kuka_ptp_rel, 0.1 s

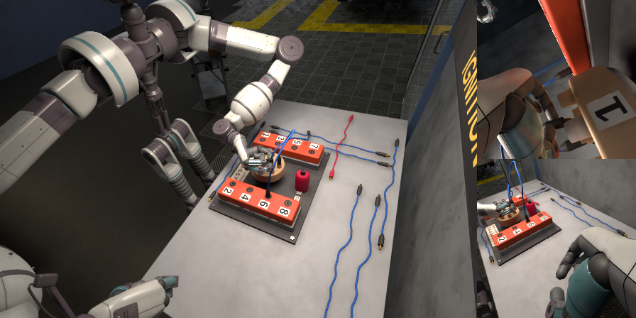R joints 18 82 -10 87 123 -87 -29, 465 -570 247, -49 34 -80, 74 64 -18, 6, tips 24 39 133, 26 77 135, 8 54 93. L joints 80 28 -123 128 -39 -89 26, 534 -31 155, 96 26 -9, -27 96 -7, 0, tips 16 -47 131, 28 -73 136, 9 -56 79. Torso joints 562. Base. Camera 799 -596 807, -43 57 -70, 87 48 -14

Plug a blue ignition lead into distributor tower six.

R: GRIP(5.8)
L: PTP_REL {A1 0.25, A2 0.22, A3 0.30, A4 0.45, A5 0.33, A6 0.07, A7 -0.31}
L: SET_thumb({thumb_x -1.1, thumb_y 4.0, thumb_z 3.0})
L: SET_index({index_x -0.9, index_y -2.9, index_z 4.1})
L: SET_middle({middle_x 0.0, middle_y 0.0, middle_z -1.3})
